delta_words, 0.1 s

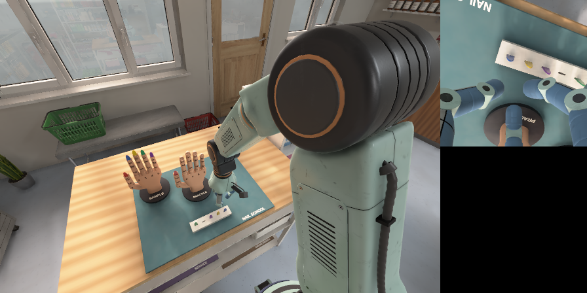R 8 591 355, 0 100 0, -96 0 -28, 24, tips 0 -20 147, 17 10 146, -17 10 147. Base. Camera 712, 0 68 73, 100 0 0

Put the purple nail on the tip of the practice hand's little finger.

R left 26 down 24 near 22 ccw 9 open 1t500500500i500500501m501500499
